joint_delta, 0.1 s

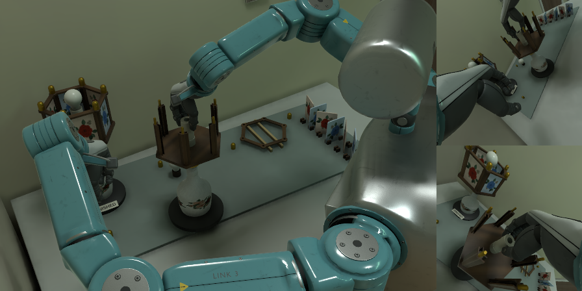R joints 126 11 -104 90 79 -91 104, 561 -51 302, 2 -1 -100, 88 -47 2, 18, tips 9 31 123, 26 63 125, 6 66 125. L joints 102 47 -71 81 104 -77 -25, 579 221 312, 0 0 -100, -50 87 0, 34, tips 15 -22 124, 24 -71 125, 7 -71 125. Torso joints 253. Base. Camera 2 682 927, 43 -67 -60, -86 -51 -5

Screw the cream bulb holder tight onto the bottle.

R498501499499503498502485t510514496i498493498m500491497 L501499500500500500501499t500500500i500501500m500500500 B500500500
